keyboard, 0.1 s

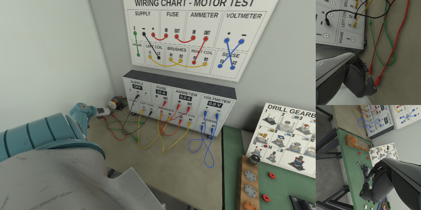R 501 470 -115, 39 92 3, -6 0 100, 11, tips 18 28 106, 17 66 108, 6 43 74. L -365 600 586, -26 85 46, -87 0 -50, 12, tips 17 -28 106, 17 -66 108, 6 -43 74. Base. Head 46 40. Camera 633, 0 65 76, 100 0 0

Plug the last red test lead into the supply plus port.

L> a3 f7 w5
